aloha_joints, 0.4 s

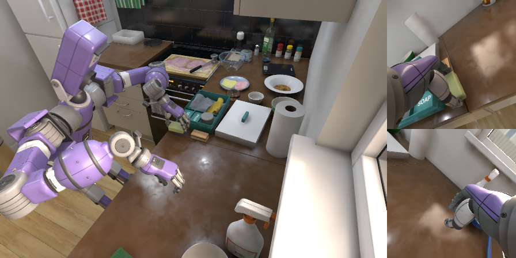R joints 141 56 -96 106 72 -68 49, 587 -211 133, 9 1 -100, 99 9 9, 28, tips 15 25 124, 21 69 125, 4 69 125, -13 69 121. L joints 110 60 -71 135 58 -87 67, 465 157 52, 2 0 -100, -100 9 -2, 79, tips 16 -1 125, 21 -97 127, 4 -93 125, -13 -93 122. Torso joints 370. Base. Camera 812 -594 754, -25 71 -66, 96 29 -5
[1.918, 1.039, -1.231, 2.357, 1.011, -1.510, 1.173, 0.82, 0.016, -0.001, 0.125, 0.021, -0.097, 0.127, 0.004, -0.093, 0.125, -0.013, -0.093, 0.122, 2.453, 0.985, -1.678, 1.855, 1.265, -1.180, 0.862, 0.29, 0.015, 0.025, 0.124, 0.021, 0.069, 0.125, 0.004, 0.069, 0.125, -0.013, 0.069, 0.121, 0.370, 0.000, 0.000, 0.000]

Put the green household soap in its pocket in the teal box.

[1.966, 1.103, -1.143, 2.292, 1.233, -1.388, 0.831, 0.67, 0.016, -0.017, 0.125, 0.021, -0.093, 0.128, 0.004, -0.085, 0.124, -0.013, -0.090, 0.122, 2.453, 0.985, -1.678, 1.855, 1.265, -1.180, 0.862, 0.30, 0.015, 0.025, 0.124, 0.021, 0.069, 0.125, 0.004, 0.069, 0.125, -0.013, 0.069, 0.121, 0.370, 0.000, 0.000, 0.000]
